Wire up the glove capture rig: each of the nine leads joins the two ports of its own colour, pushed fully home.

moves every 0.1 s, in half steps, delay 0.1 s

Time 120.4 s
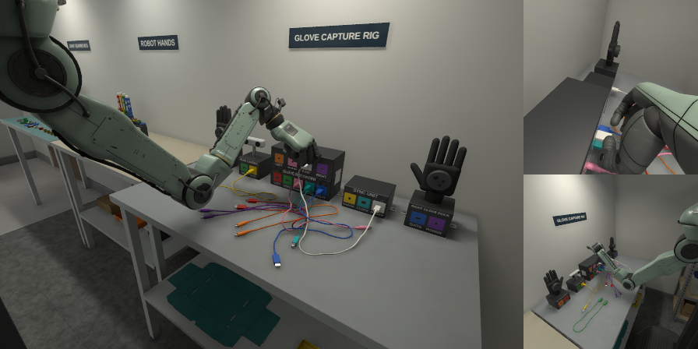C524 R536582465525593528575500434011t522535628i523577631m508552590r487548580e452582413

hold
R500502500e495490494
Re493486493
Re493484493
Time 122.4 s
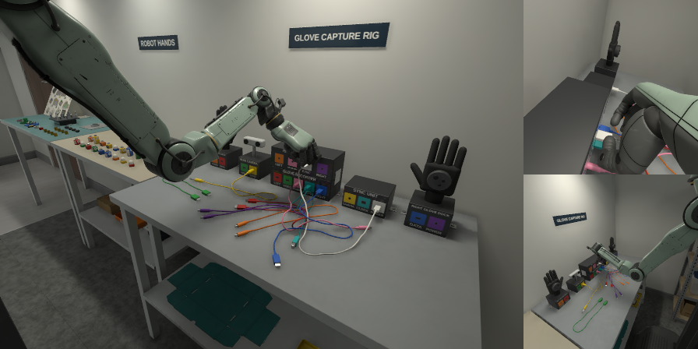C524 R536583465524593528575500433011t522535628i523577631m508552590r487548580e444557404

Re493464493
Re495464494
Re495464494
Re496464496
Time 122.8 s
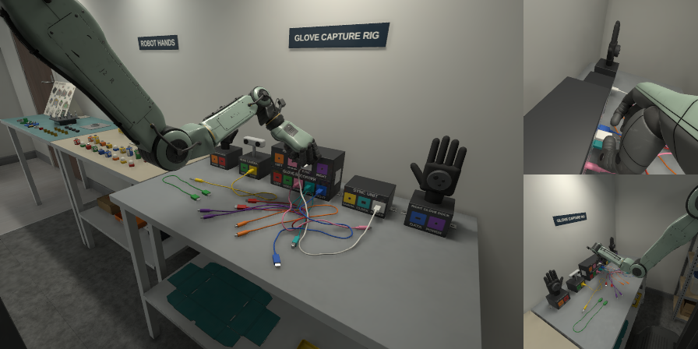C524 R536583465524593528575500434011t522535628i523577631m508552590r487548580e442549402

Re496464496
Re497464497
Re497470497
Re499476499
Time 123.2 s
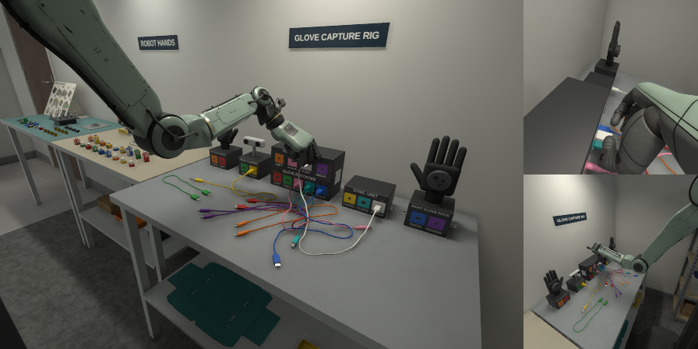C524 R536583465524593528575500434011t522535628i523577631m508552590r487548580e441541401

R500498500e499480499
Re500484500
Re500486500
hold
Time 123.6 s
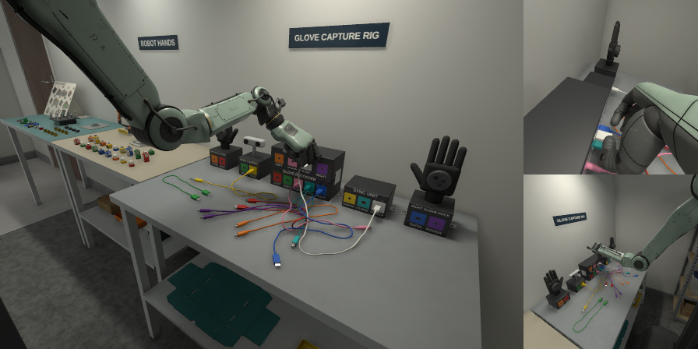C524 R536583465524593528575500433011t522535628i523577631m508552590r487548580e441536401

hold
hold
hold
R492498500500490500500
R482500500501476501500
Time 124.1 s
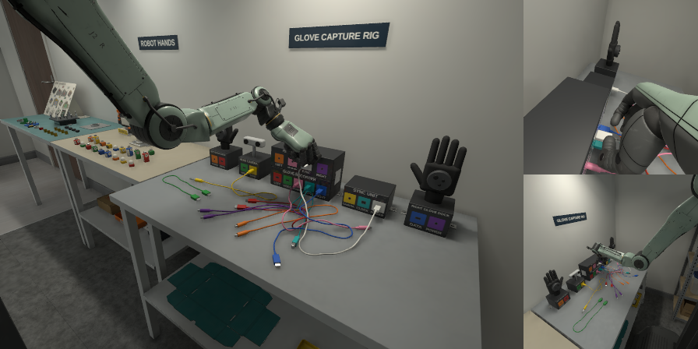C524 R536583465525593528575500434011t522535628i523577631m508552590r487548580e441535401

R469506498500458503500
R459508499500442503500
R456510499500436503500
R457510501501436501500
